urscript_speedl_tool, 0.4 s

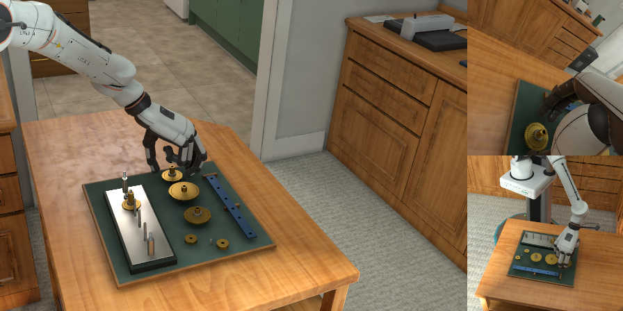R -106 739 1109, 0 100 0, 100 0 7, 63, tips 21 24 177, 34 109 178, 9 109 178, -14 57 94, -30 55 84. Base. Camera 792, 4 53 85, 100 -7 0

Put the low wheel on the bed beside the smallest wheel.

speedl(in_tool([-0.002, 0.000, 0.021, 0.00, 0.00, 0.00]), a=5)
rq_move(136)
set_thumb([0.000, 0.000, 0.000])
set_index([0.000, 0.000, 0.000])
set_middle([0.000, 0.000, 0.000])
set_ring([0.000, 0.000, 0.000])
set_little([0.000, 0.000, 0.000])
set_base([0.000, 0.000, 0.000])
